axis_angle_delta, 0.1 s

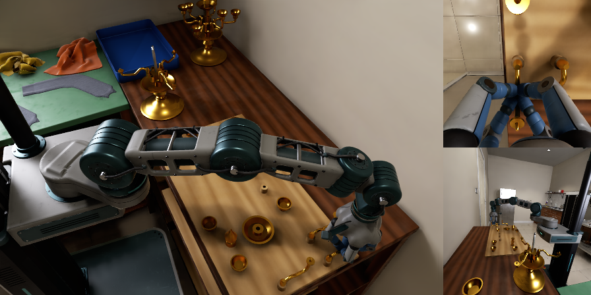R 655 -377 55, 0 0 -100, 63 77 0, 3, tips 0 -11 154, 11 0 155, 0 11 154, -9 0 155. Base. Camera 223 -657 853, 24 65 -72, 94 -35 -1

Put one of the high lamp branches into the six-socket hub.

position: -0.1 0.2 1.3; rotation: 0.01 0.01 -1.00 0.5; gripper: 0.0; thumb: 0.0 2.3 -1.7; index: -3.7 0.0 -3.1; middle: 0.0 -3.6 -3.0; ring: 3.8 0.0 -3.3
base: 0.0 0.0 0.0
